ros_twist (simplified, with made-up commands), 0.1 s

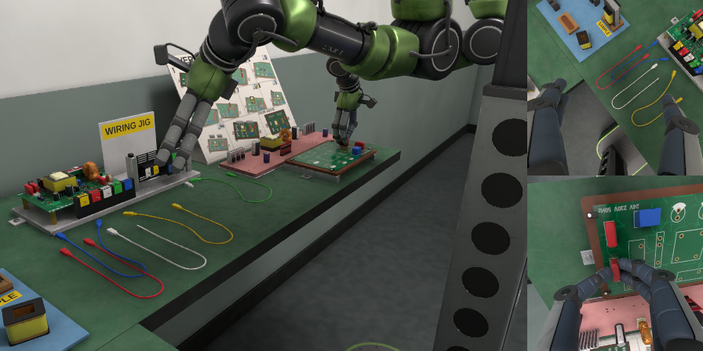R 346 -220 50, -1 11 -99, 2 99 11, 6, tips 0 -11 144, 12 12 146, -12 13 146. L 282 489 214, 30 40 -87, 73 -68 -6, 126, tips 0 75 145, 12 -74 147, -12 -74 147. Base. Camera -206 908 418, 56 -74 -37, -80 -60 1

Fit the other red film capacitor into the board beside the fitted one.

right_twist: {linear: {x: 0.000, y: 0.000, z: 0.000}, angular: {x: 0.00, y: 0.00, z: 0.00}}
right_gripper: {position: 0.009}
right_thumb: {thumb_x: 0.000, thumb_y: -0.015, thumb_z: 0.001}
right_index: {index_x: 0.000, index_y: 0.015, index_z: 0.001}
right_middle: {middle_x: 0.000, middle_y: 0.015, middle_z: 0.001}
left_twist: {linear: {x: 0.000, y: 0.000, z: 0.000}, angular: {x: 0.00, y: 0.00, z: 0.00}}
left_gripper: {position: 0.126}
left_thumb: {thumb_x: 0.000, thumb_y: 0.000, thumb_z: 0.000}
left_index: {index_x: 0.000, index_y: 0.000, index_z: 0.000}
left_middle: {middle_x: 0.000, middle_y: 0.000, middle_z: 0.000}
cmd_vel: {linear: {x: 0.000, y: 0.000}, angular: {z: 0.00}}
